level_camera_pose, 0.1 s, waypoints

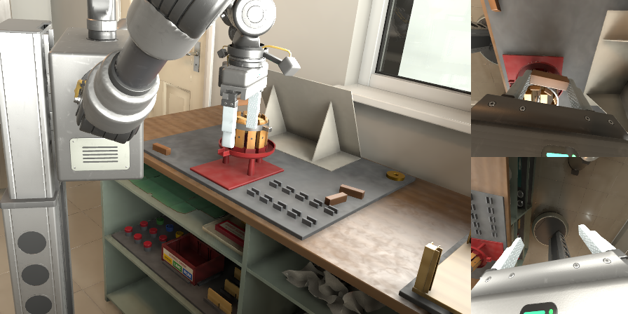R 31 271 796, 0 100 0, -37 0 -93, 110. L 37 384 1435, 0 100 1, 84 0 55, 69. Base. Camera 598, 3 38 93, 100 -8 0
R508568449500600500463500407110 L509596609500600501584500555069 B500500500

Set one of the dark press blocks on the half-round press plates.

R508568449501600500463500407110 L514590595500600500575500567059
